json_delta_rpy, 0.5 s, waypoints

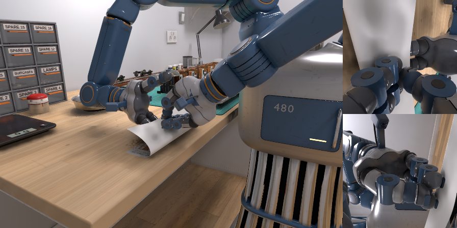R 391 -270 821, 0 100 -2, 0 -2 -100, 115, tips 0 -72 116, 15 70 117, -15 70 117. L 390 -253 797, -1 -80 -60, 0 -60 80, 0, tips 0 8 115, 15 -7 119, -15 -7 119. Camera 850 28 967, -82 -50 -29, -52 86 -2

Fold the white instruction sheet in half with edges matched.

{"right": {"position": {"x": -0.2, "y": 0.2, "z": -2.2}, "thumb": {"thumb_x": 0.0, "thumb_y": 0.2, "thumb_z": 0.1}, "index": {"index_x": 0.3, "index_y": 4.6, "index_z": -2.2}, "middle": {"middle_x": -0.2, "middle_y": 5.3, "middle_z": -2.7}}, "left": {"position": {"x": 0.4, "y": -11.7, "z": -2.1}, "rotation": {"roll": 6.0, "pitch": 0.1, "yaw": 0.0}, "thumb": {"thumb_x": 0.0, "thumb_y": -0.7, "thumb_z": -0.5}, "index": {"index_x": 0.0, "index_y": 0.7, "index_z": -0.1}, "middle": {"middle_x": 0.0, "middle_y": 0.8, "middle_z": -0.1}}}
